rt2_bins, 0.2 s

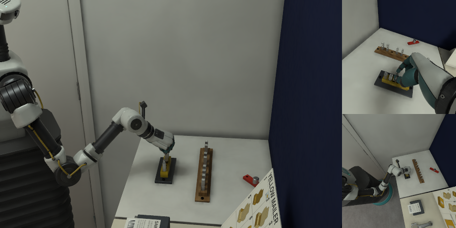R 529 -281 109, 24 33 -91, 82 -57 1, 1, tips 15 37 124, 16 59 125, 7 45 62, -10 43 56, -22 42 51. Base. Camera -86 -1623 1081, 38 79 -48, 90 -44 -1

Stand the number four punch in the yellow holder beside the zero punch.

0 128 127 124 129 129 130 254 128 128 128 128 128 128 128 128 128 128 128 128 128 128 128 128 128 128
